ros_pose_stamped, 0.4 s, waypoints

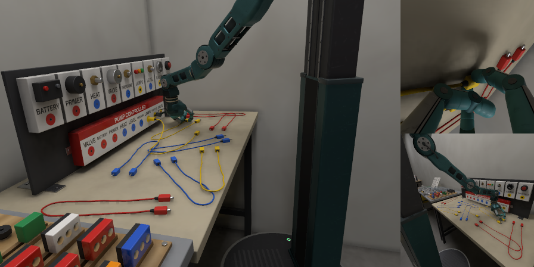R 393 -420 8, -36 -61 -71, -37 -61 71, 23, tips 0 27 114, 13 8 151, -14 8 151. Base. Camera 300 960 372, 2 -95 -30, -100 0 -5
pose: {position: {x: 0.3932, y: -0.4203, z: 0.0080}, orientation: {x: 0.891, y: -0.247, z: -0.099, w: 0.368}}
gripper: {position: 0.0227}
thumb: {thumb_x: 0.0000, thumb_y: 0.0273, thumb_z: 0.1138}
index: {index_x: 0.0132, index_y: 0.0076, index_z: 0.1506}
middle: {middle_x: -0.0143, middle_y: 0.0082, middle_z: 0.1512}
base: {forward: 0.0000, left: 0.0000, turn_left: 0.000}

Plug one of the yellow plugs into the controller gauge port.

pose: {position: {x: 0.3862, y: -0.4111, z: 0.0518}, orientation: {x: 0.911, y: -0.155, z: -0.066, w: 0.377}}
gripper: {position: 0.0079}
thumb: {thumb_x: 0.0000, thumb_y: 0.0272, thumb_z: 0.1131}
index: {index_x: -0.0049, index_y: -0.0029, index_z: 0.1391}
middle: {middle_x: 0.0047, middle_y: -0.0025, middle_z: 0.1395}
base: {forward: 0.0002, left: 0.0000, turn_left: 0.000}
